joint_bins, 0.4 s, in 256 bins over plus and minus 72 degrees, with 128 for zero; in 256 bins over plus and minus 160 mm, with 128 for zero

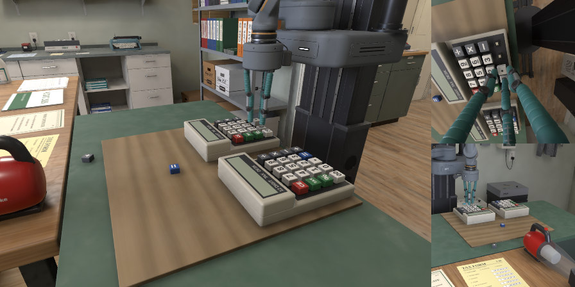R joints 64 -122 40 137 2 4 -68, 267 80 75, 0 0 -100, -85 -53 0, 27. Torso joints 884. Camera 663 676 328, -37 -83 -43, -91 41 0

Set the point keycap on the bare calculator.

134 124 132 123 125 130 127 83 129
